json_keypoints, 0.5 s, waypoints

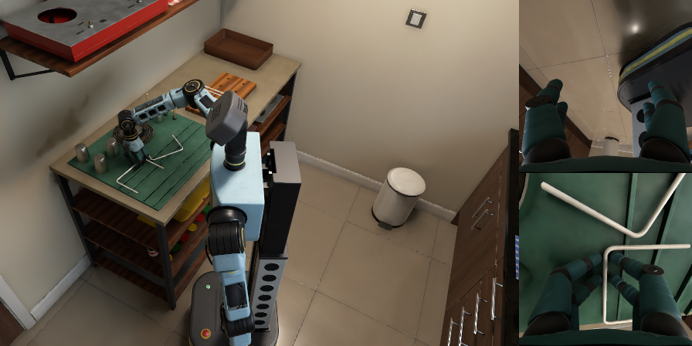R 462 -405 869, -9 6 -99, -86 50 11, 11, tips 19 -13 130, 19 14 131, -19 14 131, -19 -13 131. L -63 328 450, -31 -5 -95, 70 -68 -19, 112, tips 19 66 131, 19 -66 131, -19 -66 131, -19 66 131. Base. Camera 97 857 2128, -10 -69 -72, -99 5 10
{"right": {"points": [472.5, -412.6, 988.1, 474.8, -412.7, 867.2, 448.6, -397.4, 870.5], "thumb": [18.6, -12.6, 130.4], "index": [18.6, 14.1, 131.1], "middle": [-18.6, 13.6, 131.3], "ring": [-18.6, -13.3, 131.1]}, "left": {"points": [-25.8, 334.1, 563.9, -17.0, 282.8, 437.4, -109.7, 372.7, 462.9], "thumb": [18.6, 66.1, 131.0], "index": [18.6, -66.1, 131.0], "middle": [-18.6, -66.1, 131.0], "ring": [-18.6, 66.1, 131.0]}, "base": [0.0, 0.0, 0.000]}

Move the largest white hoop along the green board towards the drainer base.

{"right": {"points": [478.2, -402.3, 1020.7, 481.6, -402.9, 899.6, 453.3, -386.4, 903.2], "thumb": [18.6, -14.9, 131.5], "index": [18.6, 14.1, 130.8], "middle": [-18.6, 15.0, 131.3], "ring": [-18.6, -14.7, 131.1]}, "left": {"points": [-26.0, 334.1, 564.0, -17.1, 282.7, 437.5, -109.9, 372.7, 462.9]}, "base": [-0.1, -0.1, 0.000]}
